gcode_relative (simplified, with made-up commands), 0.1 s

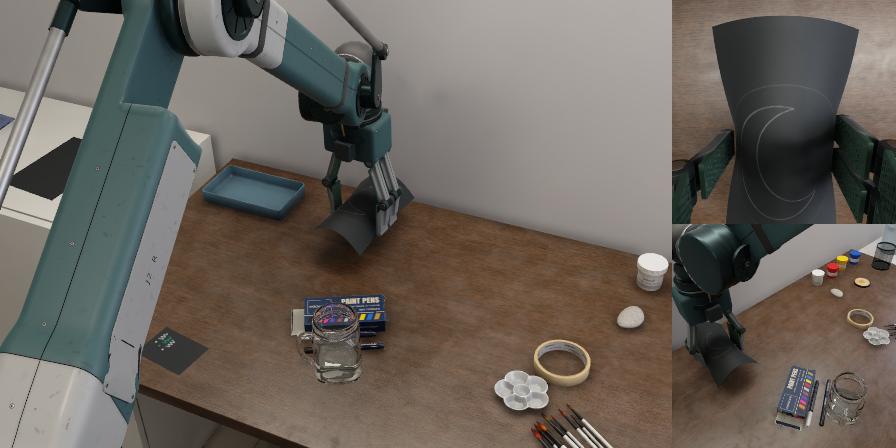R 622 844 60, 0 0 -100, 64 -77 0, 98. Camera 207 -457 1023, 22 78 -59, 95 -31 -5

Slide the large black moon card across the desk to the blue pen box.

G91 G1 X6.1 Y-14.9 Z5.7
